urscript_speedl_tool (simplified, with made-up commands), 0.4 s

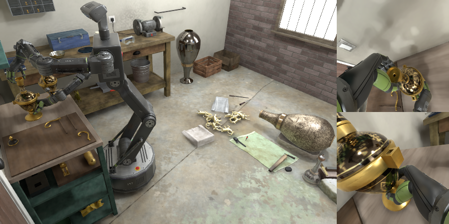R -965 944 1342, -49 45 -74, -83 0 55, 34, tips 15 20 124, 24 68 125, 7 69 125, -10 43 56, -22 42 51. L -967 687 1341, 1 100 -1, 61 0 79, 51, tips 16 -13 125, 21 -80 126, 3 -78 126, -12 -77 122, -27 -90 109. Base. Camera 1785, 0 58 82, 100 0 0

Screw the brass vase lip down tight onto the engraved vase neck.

right: speedl(in_tool([0.000, -0.001, 0.001, 0.00, 0.00, 0.00]), a=5)
right: rq_move(205)
right: set_thumb([0.000, 0.000, 0.000])
right: set_index([0.000, 0.000, 0.000])
right: set_middle([0.000, 0.000, 0.000])
right: set_ring([0.000, 0.000, 0.000])
right: set_little([0.000, 0.000, 0.000])
left: speedl(in_tool([-0.003, 0.007, 0.001, -0.01, 0.02, 1.94]), a=5)
left: rq_move(163)
left: set_thumb([0.000, -0.036, -0.002])
left: set_index([0.000, 0.017, -0.002])
left: set_middle([-0.001, 0.009, 0.000])
left: set_ring([0.000, 0.005, 0.000])
left: set_little([0.000, 0.000, 0.000])
set_base([0.000, 0.000, 0.000])
